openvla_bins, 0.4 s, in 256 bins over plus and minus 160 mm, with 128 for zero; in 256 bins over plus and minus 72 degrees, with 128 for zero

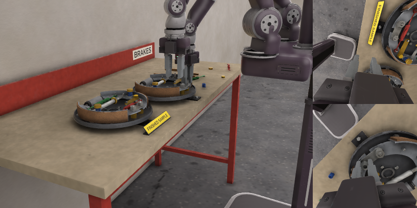R 131 -103 1364, 2 95 32, -84 19 -51, 18. L 63 -105 1091, 1 94 33, -91 -13 40, 32. Base. Camera 1269, -2 -95 -32

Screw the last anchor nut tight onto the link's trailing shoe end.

129 128 128 130 189 149 0 128 128 128 128 128 128 87 128 128 128
